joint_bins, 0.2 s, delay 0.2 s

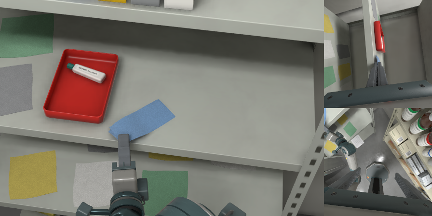R joints 115 12 -85 109 -64 91 -82, 440 41 272, 0 0 -100, 0 -100 0, 128. L joints 13 1 2 108 -62 -68 141, 640 471 15, 52 84 -18, 8 16 98, 2. Torso joints 793. Camera 305 -107 997, 37 49 -79, 80 -59 1

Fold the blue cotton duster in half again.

128 128 128 128 128 128 128 255 114 148 131 132 152 153 131 0 128
